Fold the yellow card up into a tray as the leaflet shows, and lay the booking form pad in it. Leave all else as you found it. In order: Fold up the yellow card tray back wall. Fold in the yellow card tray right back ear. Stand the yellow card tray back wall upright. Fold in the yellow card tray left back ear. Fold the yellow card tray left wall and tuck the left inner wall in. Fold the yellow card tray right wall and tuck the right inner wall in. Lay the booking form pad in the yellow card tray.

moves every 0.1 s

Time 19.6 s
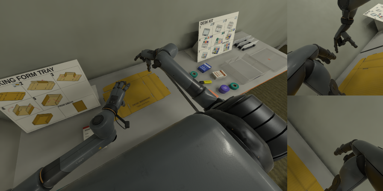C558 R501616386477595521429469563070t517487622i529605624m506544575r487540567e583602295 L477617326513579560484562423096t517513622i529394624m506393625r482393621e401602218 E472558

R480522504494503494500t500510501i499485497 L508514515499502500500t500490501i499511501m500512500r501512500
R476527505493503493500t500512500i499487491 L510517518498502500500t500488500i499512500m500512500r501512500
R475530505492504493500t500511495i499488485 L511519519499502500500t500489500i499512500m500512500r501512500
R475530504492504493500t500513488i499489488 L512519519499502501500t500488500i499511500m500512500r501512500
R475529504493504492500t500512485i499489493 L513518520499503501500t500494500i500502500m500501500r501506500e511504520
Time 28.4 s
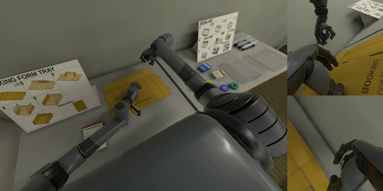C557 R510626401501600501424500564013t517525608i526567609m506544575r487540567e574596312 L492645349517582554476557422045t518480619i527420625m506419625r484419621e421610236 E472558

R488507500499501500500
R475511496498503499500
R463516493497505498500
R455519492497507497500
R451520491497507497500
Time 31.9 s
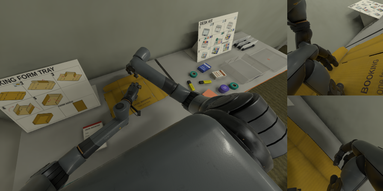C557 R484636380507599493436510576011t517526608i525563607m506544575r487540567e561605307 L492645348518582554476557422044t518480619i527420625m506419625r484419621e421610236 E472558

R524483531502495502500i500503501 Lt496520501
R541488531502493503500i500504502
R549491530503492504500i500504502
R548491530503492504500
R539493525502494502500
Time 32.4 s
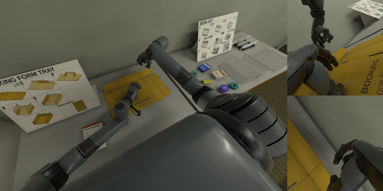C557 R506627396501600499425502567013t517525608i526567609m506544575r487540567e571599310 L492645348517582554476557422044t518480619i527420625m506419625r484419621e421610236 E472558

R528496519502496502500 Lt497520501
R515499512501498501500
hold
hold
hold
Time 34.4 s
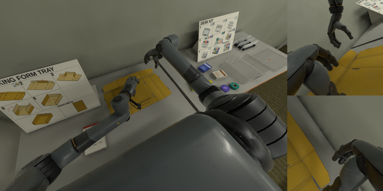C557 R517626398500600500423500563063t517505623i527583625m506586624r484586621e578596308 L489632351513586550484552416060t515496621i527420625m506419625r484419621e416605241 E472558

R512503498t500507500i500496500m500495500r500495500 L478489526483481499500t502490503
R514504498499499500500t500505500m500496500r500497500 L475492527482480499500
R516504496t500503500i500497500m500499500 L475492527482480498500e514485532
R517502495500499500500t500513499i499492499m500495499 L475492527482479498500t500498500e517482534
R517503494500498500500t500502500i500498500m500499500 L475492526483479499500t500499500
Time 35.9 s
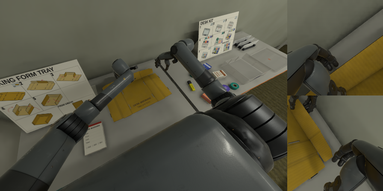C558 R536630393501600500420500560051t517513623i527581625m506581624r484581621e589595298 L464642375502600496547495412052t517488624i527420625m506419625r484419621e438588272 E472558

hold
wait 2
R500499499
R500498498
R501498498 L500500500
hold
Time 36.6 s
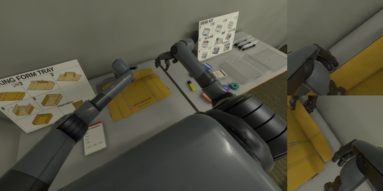C558 R536629392501600500420500560051t517513623i527581625m506581624r484581621e589595298 L464642375502600496547495412052t517488624i527420625m506419625r484419621e438588272 E472558

R500500499
hold
hold
L500500498t500495500i500505500m500505500r500505500
L501500495
Lt500495500i500505500m500505500r500505500
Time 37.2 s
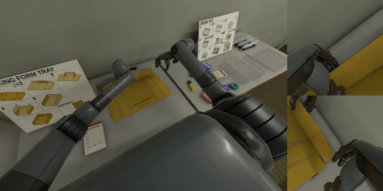C558 R536629392501600500420500560051t517513623i527581625m506581624r484581621e590596298 L465642374502600496547496412044t517484624i526424625m506423625r485423621e437589271 E472558

L500500498501500501500t500496500i500505500m500505500r500505500
L500500499t500496500i500505500m500505500r500505500
L501500498501500500500t500496500i500505500m500505500r500505500
L501500498501500500500t500496500i500505500m500505500r500505500
Lt500496500i500505500m500505500r500505500
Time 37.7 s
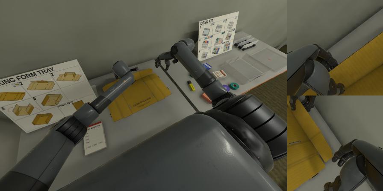C558 R536629392501600500420500560051t517513623i527581625m506581624r484581621e590596298 L465642373501600498547497412031t517478624i526431625m506430625r485430621e437590270 E472558

L500500499501500501500t500495500i500505500m500505500r500505500
Lt500495500i500505500m500505500r500505500
L501500498501500501500t500495500i500505500m500505500r500505500
Lt500495500i500505500m500505500r500505500
L501499498501500500500t500495500i500505500m500505500r500505500
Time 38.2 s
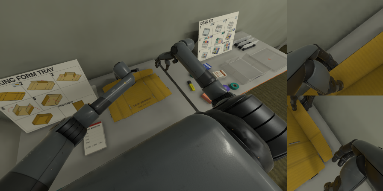C558 R536629392501600500420500560051t517513623i527581625m506581624r484581621e590596298 L465642373500600499547500412016t517471624i525439625m506438625r486438621e436591269 E472558

L501499499501500500500t500495500i499505500m500505500r500506500
L501500499501500501500t500495500i499506500m500505500r501506500
L501500499501500501500t500495500i499506500m500505500r501506500e496499499
L501500498501500500500t500494500i499506500m500506500r501506500
L500500498501500500500t500498499i500502499m500503499r500501499
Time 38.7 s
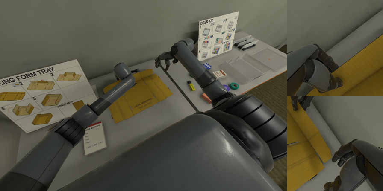C558 R536629392501600500420500560051t517513623i527581625m506581624r484581621e590596298 L466641372499600502547502412005t517467625i524444626m506446625r487446622e435591269 E472558

L500500498501500501500t502484494i499510496m500503498r500503499
L500501498501500501500t504469487i499517492m500506496r500505498
Lt506461479i498521489m500509494r500506498
L501501499501500500500t506463480m500509495r500506497
L508501496t506464481i498520490m500509495r500506497
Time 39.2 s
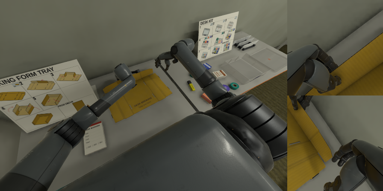C557 R536629392501600500420500560051t517513623i527581625m506581624r484581621e590596298 L466641372499600503547504412000t517462623i524448624m506447623r487447621e434592269 E472558

L515502493
L520502492
L521502491
L521502491500500501500
L520502491e504499502
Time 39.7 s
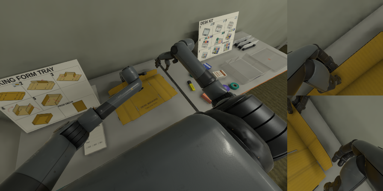C558 R536629392501600500420500560051t517513623i527581625m506581624r484581621e590595298 L475641368498600504546504412000t517461623i524447624m506447623r487447620e438594268 E472558

L520502491e501495504
L518502492e503497503
L512502495e504499501
L505502498
hold
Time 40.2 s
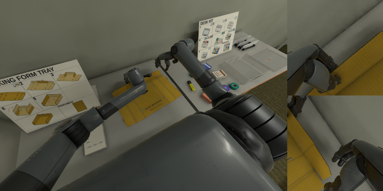C558 R536629392501600500420500560051t517513623i527581625m506581624r484581621e589596298 L482641365498600504547504412000t517461623i524447624m506447623r487448620e439593269 E472558

hold
R499513502500498501500 L501502499
R498527504500496501500 L501502499501500500500
R497533504500496500500 L501502499501500501500
R498529502500496500500
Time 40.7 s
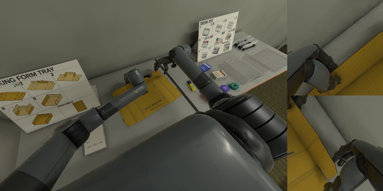C558 R535640393500600500417500556051t517513623i527581625m506581624r484581621e587597298 L483641364498600505546505412000t517461623i524447624m506447623r487448620e439593268 E472558

R505516492500496500500
R511503481500496500500 L501502499501500501500
R512495476500494500500 L501502499
R510492474500493500500
R505492474500492500500
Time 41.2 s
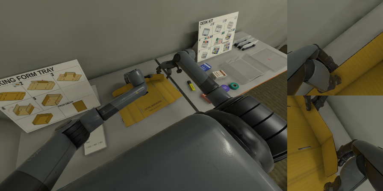C557 R539640382500600501412500547052t517513623i527581625m506581624r484581621e593597291 L483641364497600506546506412000t517462623i524448624m506447623r487447621e438593269 E472558

R499493474500492500500
R493495474499492500500
R488496475499492500500i500499500
R484497478499493500500
R480498481499495500500
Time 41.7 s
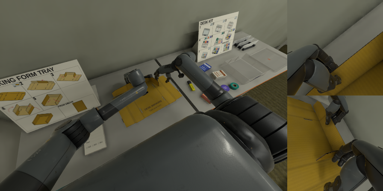C557 R534638369500600500406500534051t517513623i527580625m506581624r484581621e597597285 L483641364497600505546506411000t517462623i524448624m506447623r487447621e438593269 E472558

R477499485500497500500 Lm500508496
R474500488500498500500
R473502491
R475502495500499500500
R489494501
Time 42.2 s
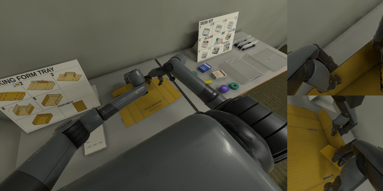C557 R521638364500600500405500532051t517513623i527580625m506581624r484581621e594599285 L483641364497600505546506411000t517461623i524448624m506447623r487447621e439593268 E472558

R505486506i500501500
R518478511500500501500
R526473515501500504500
R533479518504500513500e505500489 L500498499502500501500
R539489519506500521500e501509480 L501494498504500502500
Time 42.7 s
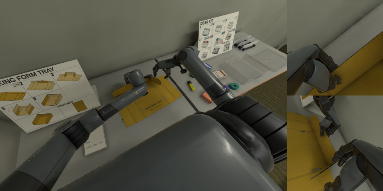C558 R533627371487599505406486531052t517513623i527581625m506581624r484581621e597596285 L483640364496600507546508412000t517461623i524448624m506447623r487447621e438593268 E472558

R541498520507500524500 L502490497504499503500
R540504520508500525500 L502489497504499503500
R536517522508500525500 L502489498504500503500
R530529523508500523500 L501490498504500503500
R519532520506501518500 L501490498504500503500
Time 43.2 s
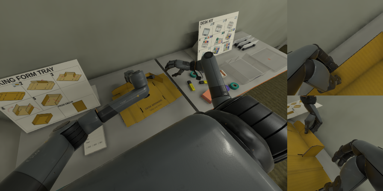C558 R551634383445581518423442526052t517513623i527581625m506581624r484581621e590603283 L484634363491598515546517413000t517461623i524448624m506447623r487448620e437593267 E472558

R510529514504501511500 L501491497504500503500
R504518507502500505500 L502490497504500502500
L502490497504500502500t507467482i498522488m500508496r500506497
L501493497503500502500
Lt506469483i498524487m500509495
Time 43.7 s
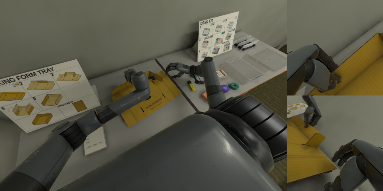C558 R552640386439576520427436524052t517513623i527581625m506581624r484581621e585604288 L484630362488597521545524414000t519459622i524446625m506447624r487448620e436594267 E472558

hold
hold
R493503503500498500500
R486506504500496500500 L500500500
R483506501500496500500 Lt504470484i498525487
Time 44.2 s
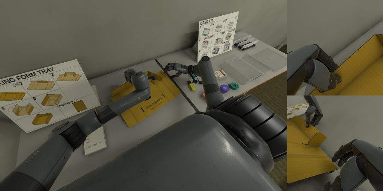C558 R548642387438576518427436521052t517513623i527581625m506581624r484581621e584604291 L484630362488597521545524414000t519459622i524446625m506447624r487448620e436594267 E472558

R483504496
R483502491500499500500
R485500489 L500501500500500500500
R491499493 L498509502496500498500
R496498497 L496519505492500495500
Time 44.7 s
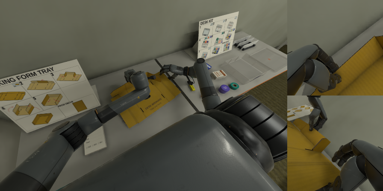C557 R541642383438577517426436520053t517512623i527581625m506581624r484581621e582607287 L484633362490598517545519413000t519459622i524446625m506447624r487448620e436594267 E472558

R497491499t500501500 L496524507491500494500e505498503
R495482498 L497523506492500494500e505497504
R493478495 L498518503495500496500t503471484e504497503
R491478492t501502500 L499516500497500498500e502497503
R488481492t501503500 L499516498e501501501
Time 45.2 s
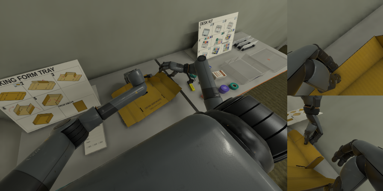C557 R538633381438577518426436520054t516510623i527581625m506581624r484581621e584607285 L483640366497600507546508411000t518458621i524445625m506446624r487447620e438592270 E472558

R486484493 L499515498498499500500t504469483i498524488m500510495r500504498e501503499
R485485492t502504500
R484486491t502504501
R483488490t503505501 L500514497
R482490489
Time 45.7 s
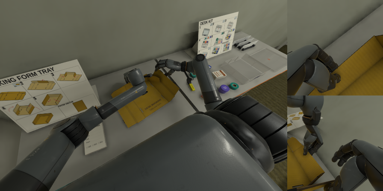C557 R530624376438577517426436520053t516512624i527581625m506581624r484581621e585608279 L483640366497600507546507412000t518457621i524444625m506445624r487446621e438592270 E472558

R481493489
R480495489
R480498488
R481500489
R488501493t502501499
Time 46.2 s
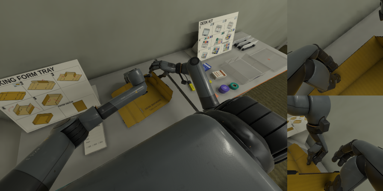C557 R520622369438577517426436520049t517515624i527581625m506581624r484581621e584610273 L483640366497600507546507412000t518457621i524444625m506445624r487446621e438592270 E472558

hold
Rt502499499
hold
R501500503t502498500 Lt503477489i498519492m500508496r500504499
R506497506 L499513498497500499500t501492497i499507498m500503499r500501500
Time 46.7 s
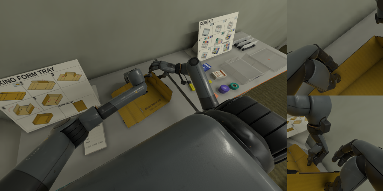C557 R520622369438577517426436520051t518514623i527581625m506581624r484581621e584610273 L483640365498600506546507412000t518457621i524444625m506445624r487445621e438592270 E472558

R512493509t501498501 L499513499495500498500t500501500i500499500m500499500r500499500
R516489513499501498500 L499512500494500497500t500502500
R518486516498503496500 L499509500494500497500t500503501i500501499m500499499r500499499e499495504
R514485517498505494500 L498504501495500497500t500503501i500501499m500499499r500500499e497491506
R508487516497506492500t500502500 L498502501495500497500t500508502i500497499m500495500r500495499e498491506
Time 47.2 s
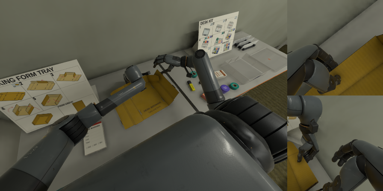C558 R528615376444581518423441526053t518511624i527581625m506581624r484581621e588607277 L482642365504600496546495411003t518459621i525439626m506441624r486441621e437589271 E472558

R501490514496506490500t499502500 L498500501495499497500t499517502i501490498m500488499r499491500
R496494513495507488500t499501500 L497497501496499498500t499526502i502484498m500484500r499487499
R493496511495508488500 L496485499501499501500t499523501i502483499m500483500r499486500
R490498509495508488500 L493474496505499504500t499514501m500488501r499488500
R488500507495508488500 L488468491507499505500t500505500r499490500
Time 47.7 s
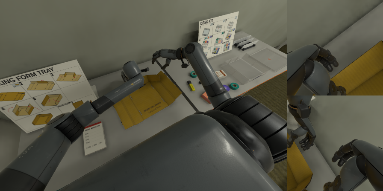C558 R526613382466593515417463542052t517513624i527581625m506581624r484581621e592601285 L480635364502600497547496412051t517487623i527420624m506420625r485423621e435587272 E472558

R485502505495510489500 L483469487507502505500i500499501
R477508501493513489500 L472481478504508503500
R468514498492516488500 L460493470501513501500
R463518495491518488500 L453500466499516500500
R462520493491518489500 L453503466498517500500
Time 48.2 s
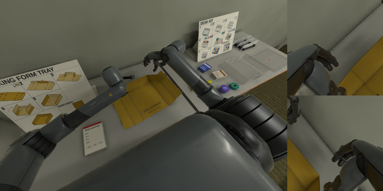C558 R512620382490599506427489567052t517513624i527581625m506581624r484581621e588600294 L461628350499600503529503404051t517487623i527419625m506419625r484418621e413591258 E472558

R465522494492517491500 L461503471498515500500
R471524495494515492500 L472502479498511499500
R479525497495511494500 L486502489498506500500
R485526498496508496500 L496501497499502500500
R492526498498504497500
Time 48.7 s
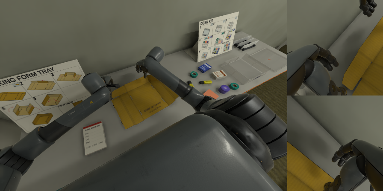C558 R500633379503600496443505582052t517513624i527581625m506581624r484581621e574605299 L451628343500600501515501401051t517487623i527419625m506419625r484418621e400590245 E472558

R496524499 L500500500
R499524499500501500500
R500522499
R500514500
hold
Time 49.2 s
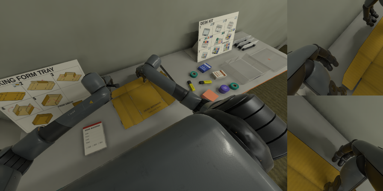C558 R499643379503600496444505583052t517513624i527581625m506581624r484581621e573607297 L451629343500600501516501401051t517487623i527419625m506419625r484418621e400590246 E472558

hold
hold
R503499495500503500500t500502500i500497500m500497500r500497500
R506500491500506500500t500504500i500495500m500495500r500495500
R505500493500505500500t500505500
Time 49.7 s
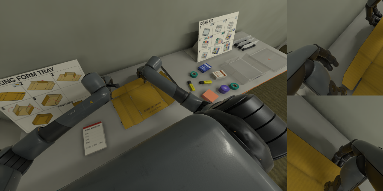C558 R500643377503600496449505586046t517515624i526578625m506577624r485578621e573608294 L451629343500600501516501401051t517487623i527419625m506419625r484418621e400590246 E472558

R503499497501502500500t500504500i500495500m500495500r500495500
R501500499t500504500i500495500m500495500r500495500
R500500499501500501500t499504500i500495500r500495500
R500499498t499504500i500495500m500496500r500495500
R501499498501500501500t500505500i500495500m500496500r500495500
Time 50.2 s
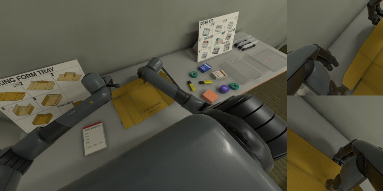C558 R501643376502600497450503586033t517521624i526570625m506571624r485570621e574608292 L451629343500600501516501401051t517487623i527419625m506419625r484418621e400590245 E472558

R502500498t500505500i500495500m500496500r500495500
R501500498501500500500t500505500i500495500m500496500r500495500
R501500499501500500500t500505500i500495500m500496500r500495500
R501500499501500501500t500505500i500495500m500496500r500495500
R501500499501500501500t500506500i500495500m500496500r500495500
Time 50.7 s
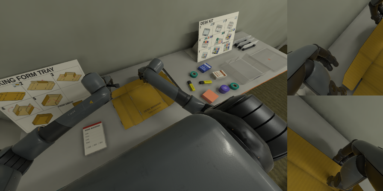C558 R502643375500600499450501586019t517529624i525563625m506565624r486563621e575608291 L451629343500600501516501401051t517487623i527419625m506419625r484418621e400590245 E472558

R501499498t500506500i500495500m500496500r500495500
R501499498501500501500t500506500i499495500m500496500r500495500
R501500498t500506500i499494500m500495501r500495500
R501500498501500500500t500506500i500496500m500495501r500495500
R501500498501500500500t500501499i500500499m500495500r500499500
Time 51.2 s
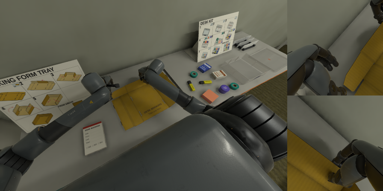C558 R502643375500600501450499586008t517534625i524558626m506558625r487557621e576609289 L451629343500600501516501401051t517487623i527419625m506419625r484418621e400590246 E472558

R501501499501500501500i500500499m500493499
R501501499501500501500t501511497i499493498m500497499r500497499
R501500498t503525491i499485495m500495497r500496498
R501500498501500500500t505538483i498478491m500492495r500494498
Rt506540479i498478490m500490494r500494498
